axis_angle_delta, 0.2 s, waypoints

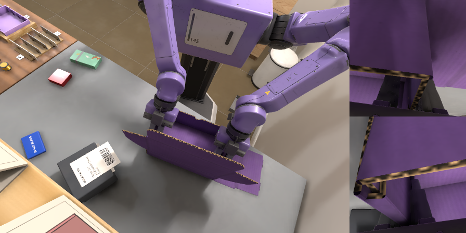R 530 -108 31, 54 -7 -84, 13 99 0, 14. L 551 122 22, 49 -8 -87, 17 98 1, 24. Base. Camera 748 -55 618, -47 -1 -88, -23 97 12

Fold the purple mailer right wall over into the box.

right position: 0.1 -0.1 -0.1; rotation: 0.86 -0.50 -0.04 0.5; gripper: 0.0
left position: 0.0 0.0 0.0; rotation: -0.80 -0.13 -0.59 0.8; gripper: 6.4
